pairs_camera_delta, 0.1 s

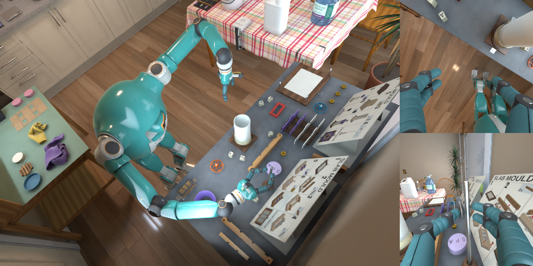R 289 174 980, 81 -56 17, 56 65 -51, 22, tips 0 -20 146, 12 19 147, -12 19 147. L 150 -224 1216, 19 50 85, -28 85 -44, 93, tips 0 56 145, 12 -54 147, -12 -55 147. Base. Camera 1173, -18 -49 -85

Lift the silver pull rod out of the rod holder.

R: position x=+9 y=-6 z=+2 rotation rx=+0.0 ry=+0.0 rz=+0.1 grip=+1 thumb thumb_x=+0 thumb_y=+0 thumb_z=+0 index index_x=+0 index_y=+0 index_z=+0 middle middle_x=+0 middle_y=+0 middle_z=+0 | L: position x=+0 y=+0 z=+0 grip=+1 thumb thumb_x=+0 thumb_y=+0 thumb_z=+0 index index_x=+0 index_y=-1 index_z=+0 middle middle_x=+0 middle_y=+0 middle_z=+0 | base forward=+0 left=+0 turn_left=+0.0
